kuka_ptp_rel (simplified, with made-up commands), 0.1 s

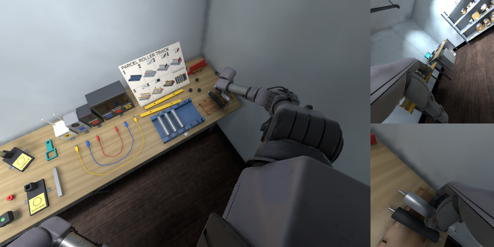R joints -16 50 73 33 -68 108, 251 -681 86, 11 26 -96, -38 -88 -28, 26, tips 15 26 124, 22 67 125, 5 67 125, -11 40 60, -27 38 54. L joints 20 10 80 -54 -109 75, 435 495 296, -26 37 -89, 11 -91 -41, 96, tips 15 12 123, 26 -105 124, 5 -106 125, -16 -106 122, -40 -102 103. Torso joints 636. Base. Head -60 68. Camera 188 -49 924, 19 -33 -93, -87 -50 0

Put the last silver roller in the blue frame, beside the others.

R: PTP_REL {A1 -0.18, A2 -0.31, A3 3.63, A4 -0.58, A5 -2.72, A6 2.65}
R: GRIP(11.5)
R: SET_middle({middle_x 0.0, middle_y 0.5, middle_z 0.9})
L: PTP_REL {A1 -0.07, A2 -0.09, A3 0.08, A4 -0.05, A5 -0.04, A6 0.00}
